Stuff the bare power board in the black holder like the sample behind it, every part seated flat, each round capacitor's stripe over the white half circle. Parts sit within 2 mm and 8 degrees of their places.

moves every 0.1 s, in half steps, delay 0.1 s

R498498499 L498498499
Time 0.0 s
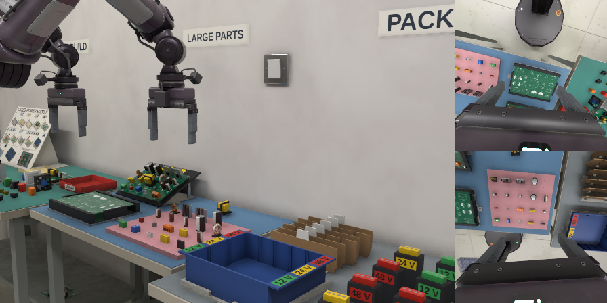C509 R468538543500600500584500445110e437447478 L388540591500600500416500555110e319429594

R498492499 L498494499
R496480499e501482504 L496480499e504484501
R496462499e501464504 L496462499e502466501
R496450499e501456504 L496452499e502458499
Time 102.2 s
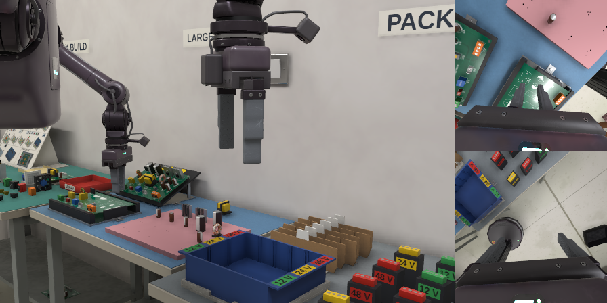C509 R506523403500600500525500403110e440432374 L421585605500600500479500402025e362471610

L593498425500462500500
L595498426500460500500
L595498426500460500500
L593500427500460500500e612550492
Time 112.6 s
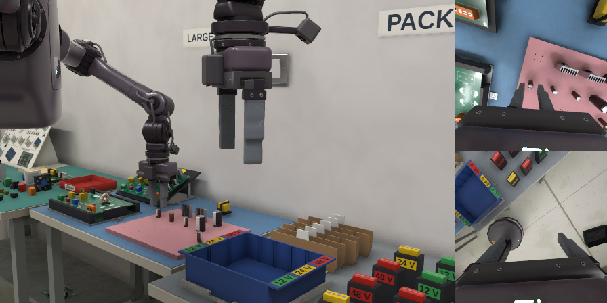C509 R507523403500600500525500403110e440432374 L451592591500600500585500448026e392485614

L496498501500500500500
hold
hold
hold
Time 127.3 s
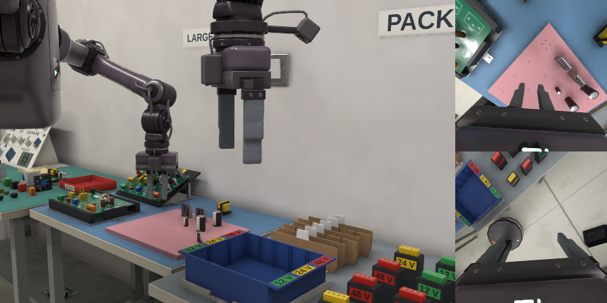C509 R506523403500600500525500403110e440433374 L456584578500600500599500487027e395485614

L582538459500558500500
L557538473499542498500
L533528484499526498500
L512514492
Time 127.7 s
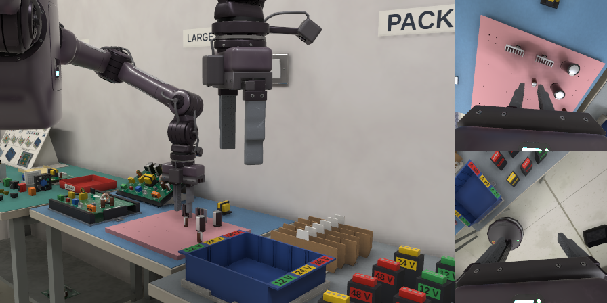C509 R507523403500600500525500403110e439433374 L472591571499600500587501451027e416490609

L499504498
hold
hold
hold
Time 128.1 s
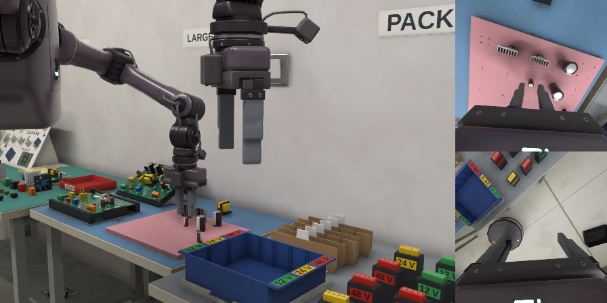C509 R506523403500600500525500403110e439433374 L473592570500600500586500448027e418491607

hold
L499498502
hold
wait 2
L496516501
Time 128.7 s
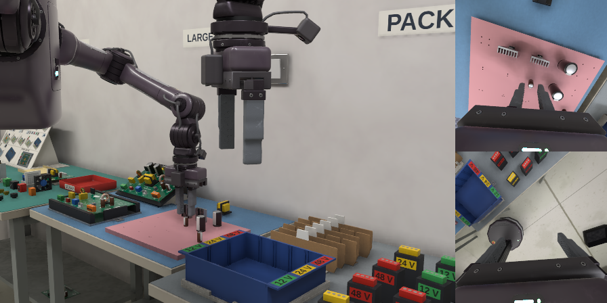C509 R507523403500600500525500403110e439433374 L473592570500600500586500449027e418491608

L496532501
L498530501
L498520501500502500481
L498508501
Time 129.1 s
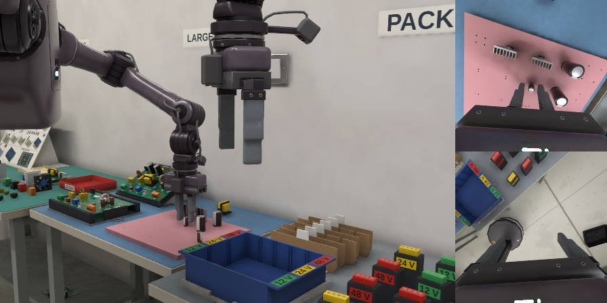C509 R507523403500600500525500403110e439433374 L473597571499600500586500449027e419493607

hold
hold
hold
hold
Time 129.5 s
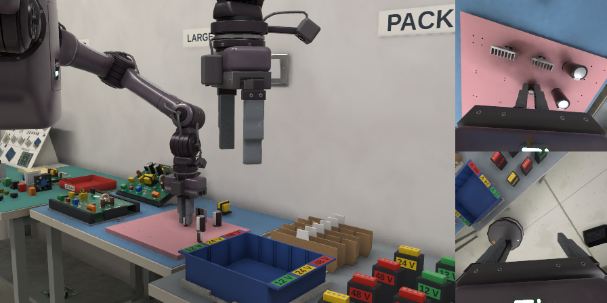C509 R507523403500600500525500403110e439433374 L473599571500600500585500448012e419493607

L498496501
L498482501500498500495
L494464502499496498500
L482446509499488498500
L466436518500474500500
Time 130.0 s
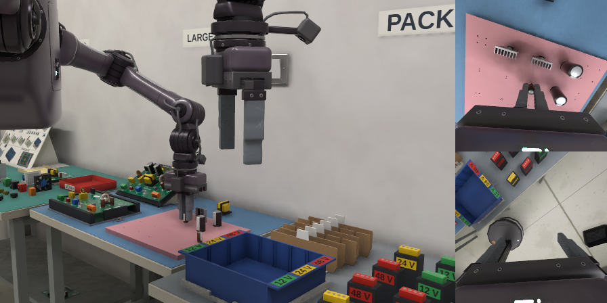C509 R507523403500600500525500403110e439433374 L473595571500600500586500449012e417492608

L444454531501456502500
L425480543501440502500
L412494549500430500500
L407498552500424500500
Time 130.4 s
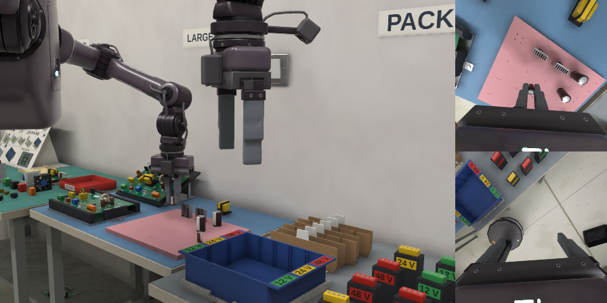C509 R507523403500600500525500403110e439433374 L461585577500600500598500479012e404487613

L403500553498422501500
L405500553498422501500
L405500553500424500500
L407502552500426500500
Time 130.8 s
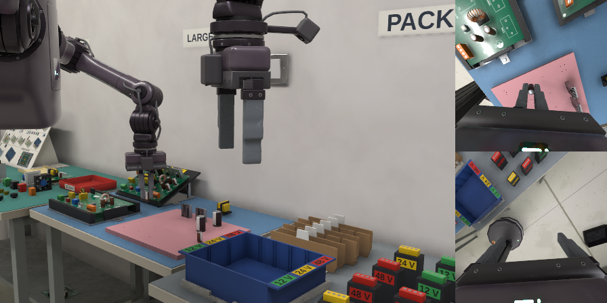C509 R506523403500600500525500403110e440433374 L441585589500600500593500537012e380481614

L415514546500432500500
L428526538500440500500
L450530527500458500500
L470526517500476500500e487500498
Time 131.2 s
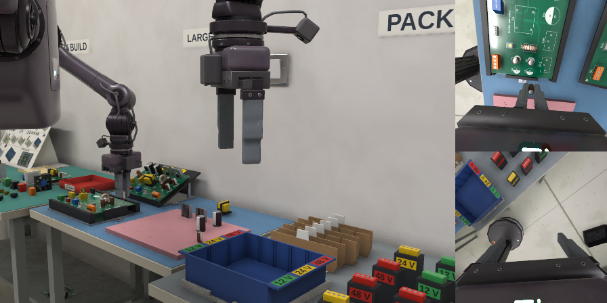C509 R506523403500600500525500403110e440433375 L422588599500600500562500579012e364474611

L486514508501488502500e495506497
hold
hold
L498498499
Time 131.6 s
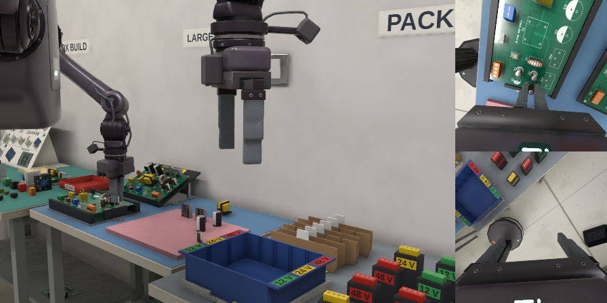C509 R507523403500600500525500403110e440433375 L418592601500600500552500586012e362474610

hold
hold
L499504498
L499506496
L498504499
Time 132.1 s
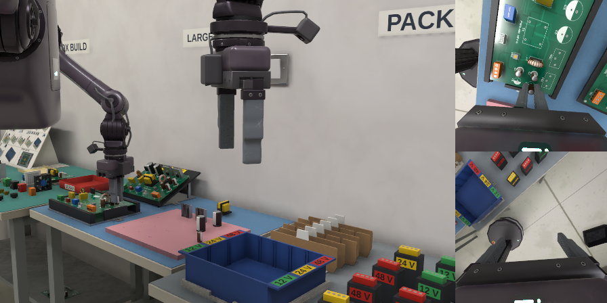C509 R506523403500600500525500403110e440433375 L418592601499600500552500586012e362474610

L494502502
L494506502
L498506501
L498506501
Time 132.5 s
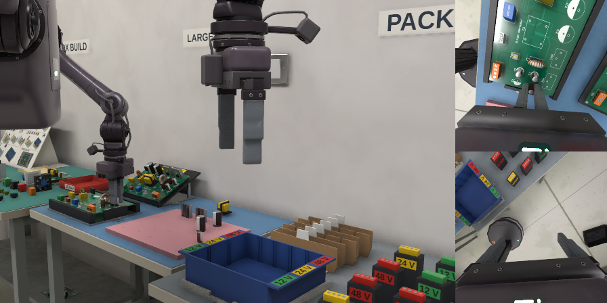C509 R507523403500600500525500403110e440433375 L418593601500600500552500585012e362475610

hold
L498500499
hold
L498500499500500500510
L498500501500500500508
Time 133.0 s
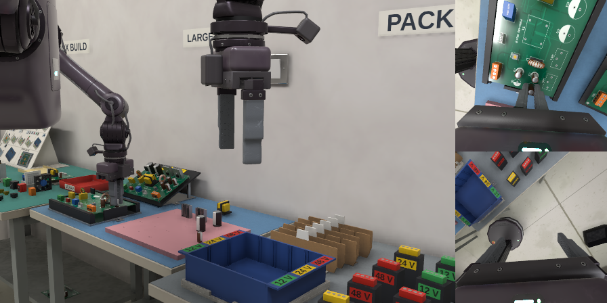C509 R506523403500600500525500403110e440433375 L418594601500600500552500586012e363475611

hold
hold
L499496498
L499482498
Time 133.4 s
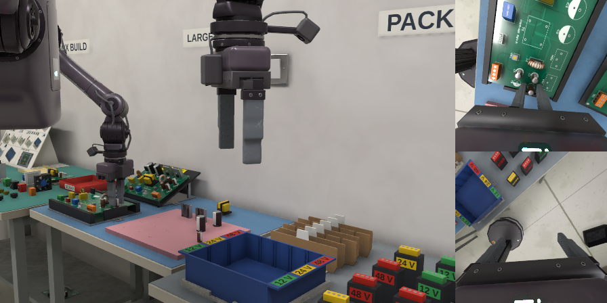C509 R506523403500600500525500403110e440433375 L418594601499600500552500586020e363475611

L501468498
L507464490
L519466480500500500507
L539478462
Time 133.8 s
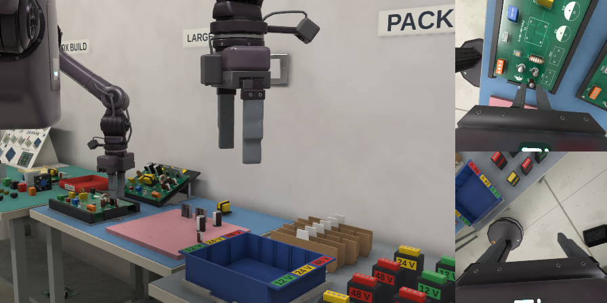C509 R506523403500600500525500403110e440433375 L419587599500600500552500586020e361474610

L558494443
L575500428
L583500420
L586498415
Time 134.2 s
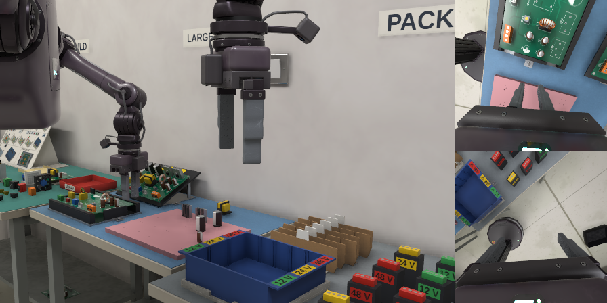C509 R507523403500600500525500403110e440433375 L434586586500600500552500586027e373479613

L586498415e625536499
L586498415e628530488
L586498417e624528476
L586500417
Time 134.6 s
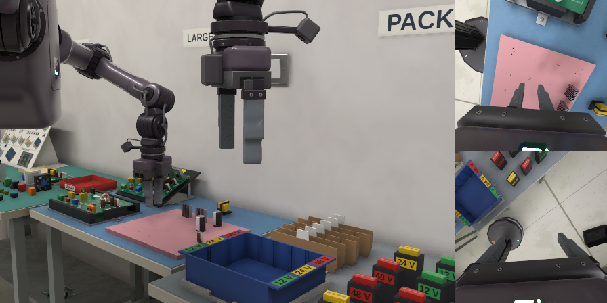C509 R507523403500600500525500403110e440432374 L451586570500600500552500586027e399487613

L586498417
L584498415e612514442
L580502418e605498438
L572512431e586502437
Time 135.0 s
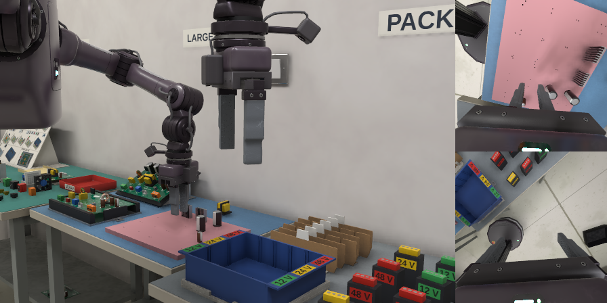C509 R507523403500600500525500403110e440433374 L471586552499600500552500586027e425492603

L557524446e563512444
L534530465
L514524483
L503512495
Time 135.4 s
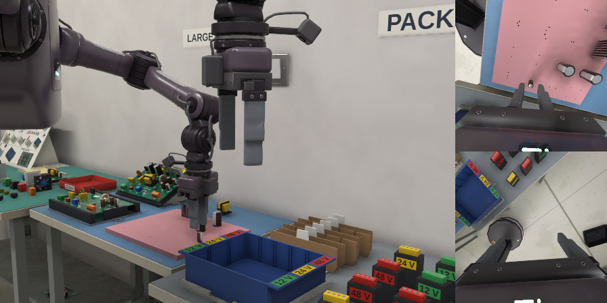C509 R507523403500600500525500403110e439433374 L484591539499600500552500586027e440494592

L500504500
hold
hold
L496516501
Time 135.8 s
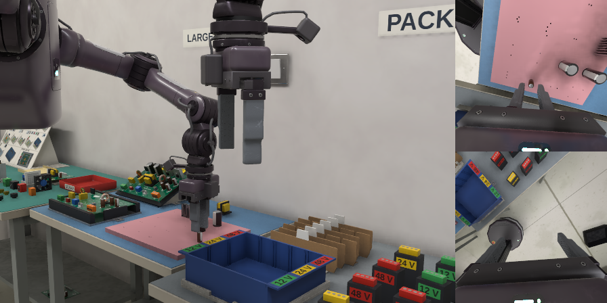C509 R507523403500600500525500403110e439433374 L485592539500600500552500586027e441495590

L496530501
L497528503
L499518502499500498481
hold
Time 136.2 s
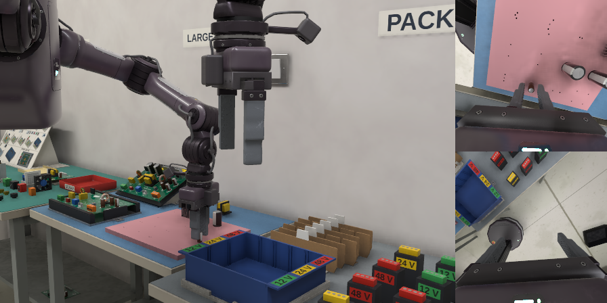C509 R507523403500600500525500403110e439433374 L485597539499600500552500586027e441497589

hold
L498498501
hold
hold
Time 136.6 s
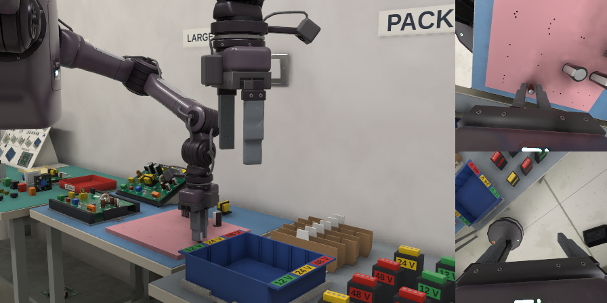C509 R507523403500600500525500403110e439433374 L485598539500600500552500586020e441498589

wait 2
L498496501500500500495
L498482501
L495466504
L482456516
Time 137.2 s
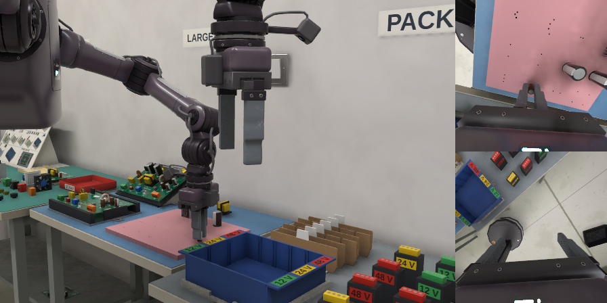C509 R507523403500600500525500403110e439433374 L485597539500600500552500586012e441497590

L464456527
L441472546
L422490562
L411498572e415482560
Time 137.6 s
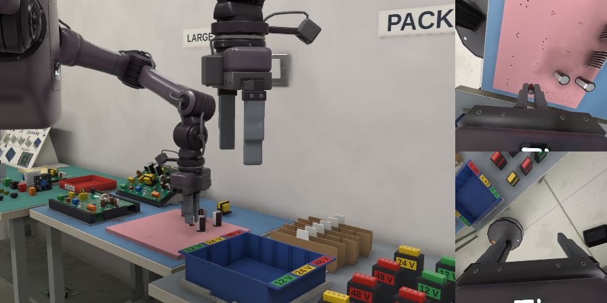C509 R507523403500600500525500403110e439433374 L479589543500600500552500586012e434493598

L405500574e406478557
L403500576
L402500577
L403500576
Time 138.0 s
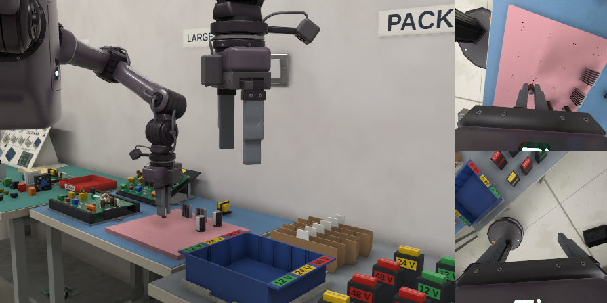C509 R506523403500600500525500403110e439433374 L457589561500600500552500586012e412489610

L403500576
L403500576
L403500576
L407500573
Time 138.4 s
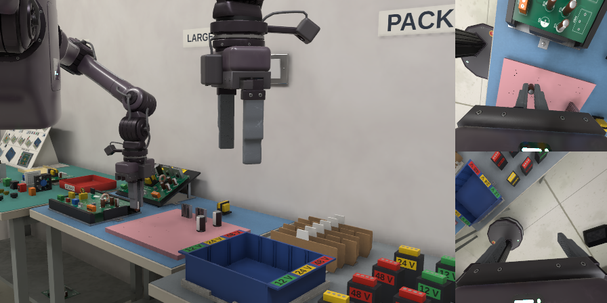C509 R506523403500600500525500403110e440433374 L436589577500600500552500586012e383483615

L412500569
L427504557
L446508543
L469512524
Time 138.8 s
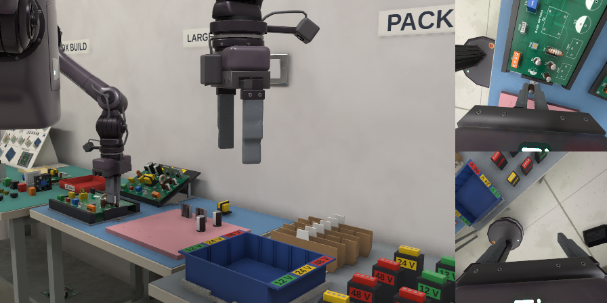C509 R506523403500600500525500403110e440433375 L418589591500600500552500586012e360474610

L486512510
L495508504
hold
hold
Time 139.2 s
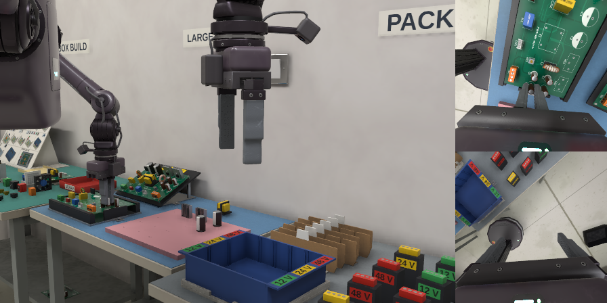C509 R507523403500600500525500403110e440433375 L413591595500600500552500585012e358473608

hold
hold
L499498498
hold
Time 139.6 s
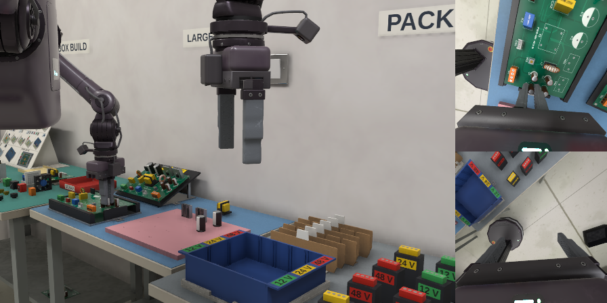C509 R506523403500600500525500403110e440433375 L412591595500600500552500586012e358473608

L499500498
L499500498
hold
hold
L499504498
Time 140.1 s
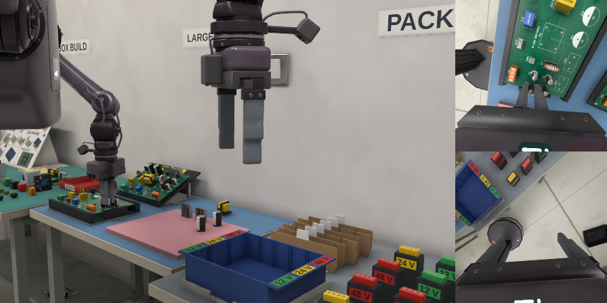C509 R506523403500600500525500403110e440433375 L413592595500600500552500586012e358473609

L499506496
L498504499
L494502502
L496506501
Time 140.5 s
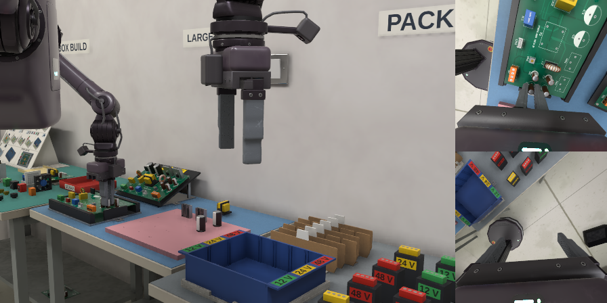C509 R506523403500600500525500403110e440433375 L413592595500600500552500585012e359473609

L498510501
hold
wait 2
L498500499500500500510
L498500499500500500508
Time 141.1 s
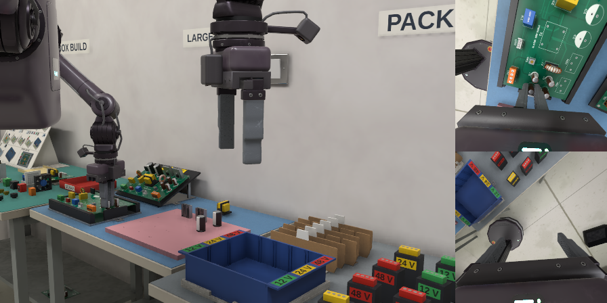C509 R506523403500600500525500403110e440433375 L413593595500600500552500586012e359473609

hold
hold
L499492498e491502496
L499476498
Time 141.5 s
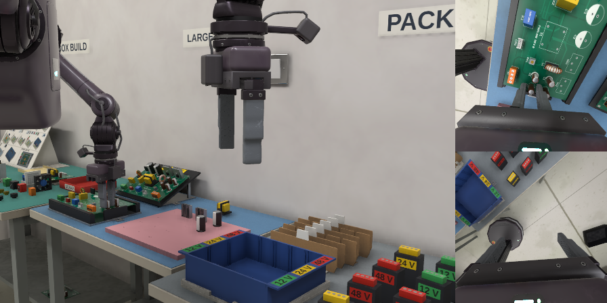C509 R506523403500600500525500403110e440433375 L413594595500600500552500586020e359473609

L502464499
L502462501500498500500
L518472503500490500528
L542488507500480500500
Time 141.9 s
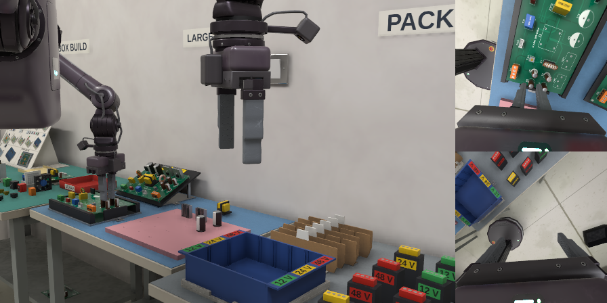C509 R506523403500600500525500403110e440432374 L413587595500600500551500586020e355472607

L570498511500466500500
L596500516500452500500
L611500518500444500500
L617498516500442500500
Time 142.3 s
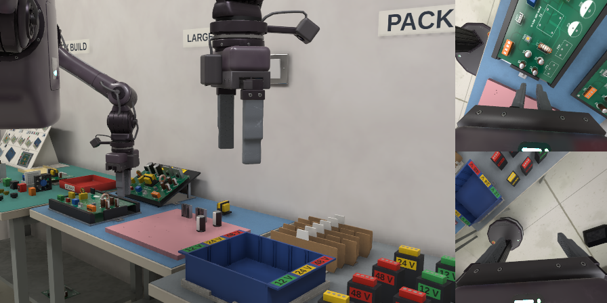C509 R506523403500600500525500403110e440432375 L428586598500600500528500596028e367477612

L619498515500440500500
L620498517500440500500e611520503
L620498517500440500500
L622496519502438499500
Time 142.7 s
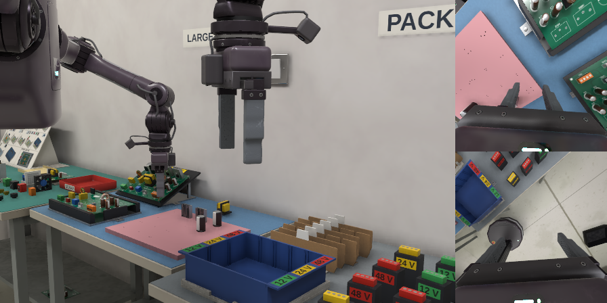C509 R507523403500600500525500403110e440433374 L455586602499600499483500599048e391483615

L620498517502438499500
L618498518499440498500
L607502517499446498500
L589508514502456499500
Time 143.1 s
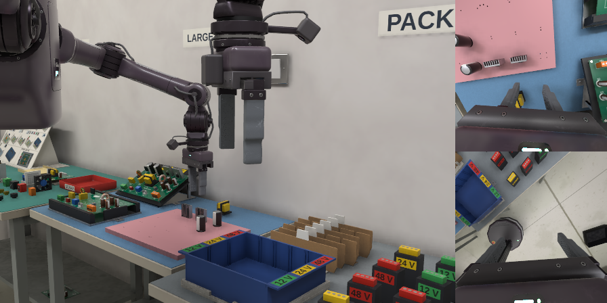C509 R507523403500600500525500403110e439433374 L482586606500600499440500580048e414487610

L562514511502468499500e571512456
L533516507502480499500
L514512504501492498500
hold
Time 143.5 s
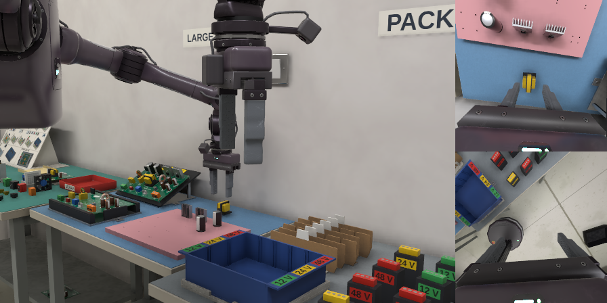C509 R507523403500600500525500403110e439432374 L496588608499600500422500563048e429490601

hold
L498498501500500500500
hold
hold
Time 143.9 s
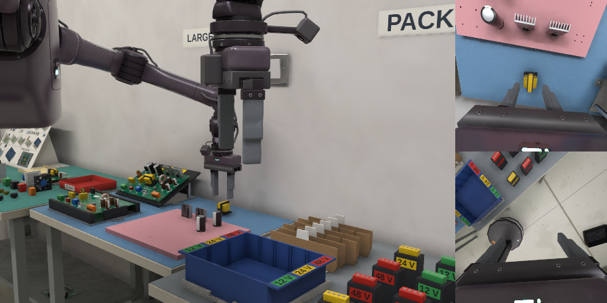C509 R506523403500600500525500403110e439432374 L498589609500600500421500561048e430491601

L498506499
L499510498
L499510498
L499506498
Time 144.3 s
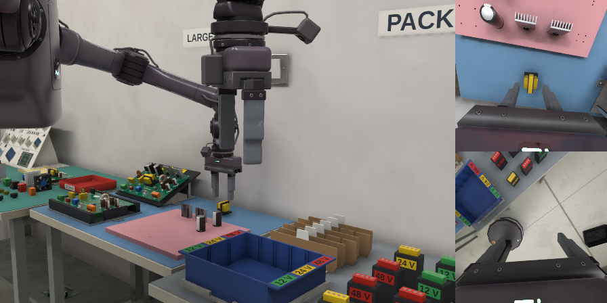C509 R507523403500600500525500403110e439432374 L498591608500600500421500561048e431492600

hold
hold
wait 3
L496498501
hold
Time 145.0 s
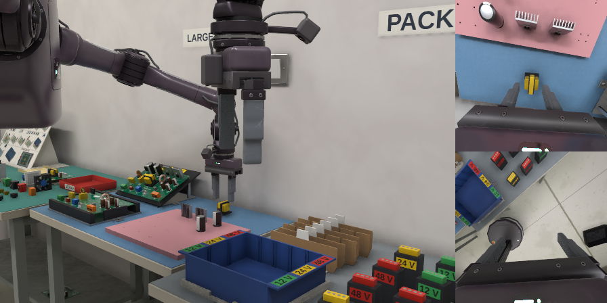C509 R507523403500600500525500403110e439432374 L498592608500600500421500561048e431492600

hold
hold
L496518499
L496536499
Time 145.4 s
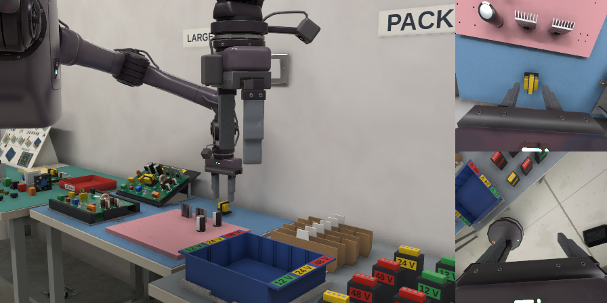C509 R507523403500600500525500403110e439432374 L498592608500600500421500561048e431492600

L496534499
L498520499
L498510499
hold
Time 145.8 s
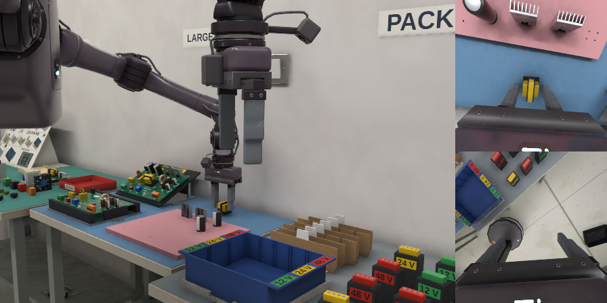C509 R507523403500600500525500403110e439432374 L498599608500600500421500562048e432496598

hold
L496498501500500500480
hold
L498498499
hold
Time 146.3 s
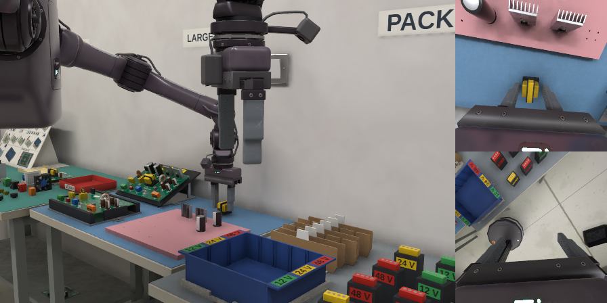C509 R507523403500600500525500403110e439432374 L498599608500600500421500562048e432496598

hold
hold
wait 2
L498496501500500500495
L498486501
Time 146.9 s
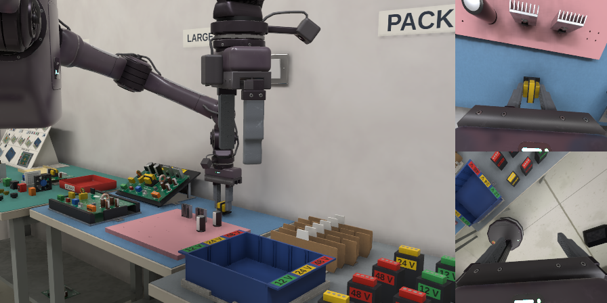C509 R507523403500600500525500403110e439432374 L498599608500600500421500562032e432496598

L498474499
L496460499
L496452499
L498464499
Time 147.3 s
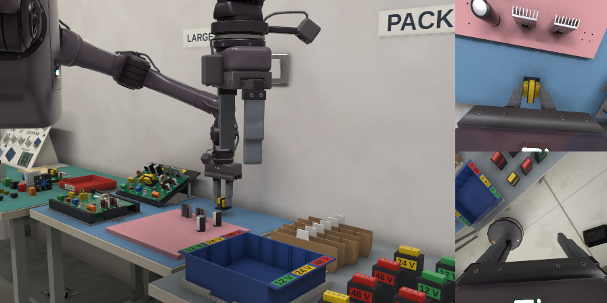C509 R507523403500600500525500403110e439432374 L498594608500600500421500562032e431493599

hold
hold
hold
hold
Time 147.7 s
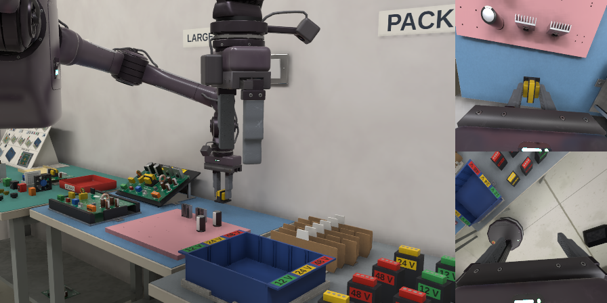C509 R507523403500600500525500403110e439432374 L498590608500600500421500562032e430492601

L496482501
L492462500
L477444500500508500500
L455438503500520500500e453464532
